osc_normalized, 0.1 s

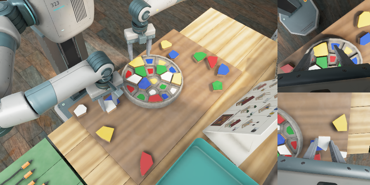R 524 -143 100, -1 0 -100, -21 -98 1, 43. L 416 146 92, -1 0 -100, 45 89 0, 76. Base. Camera 917 -364 879, -38 38 -84, 71 70 0

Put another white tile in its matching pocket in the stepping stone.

[0.062, 0.145, 0.002, 0.001, 0.000, 0.268, 0.49, 0.006, 0.105, 0.003, -0.003, 0.003, -0.019, -0.18, 0.000, 0.000, 0.000]
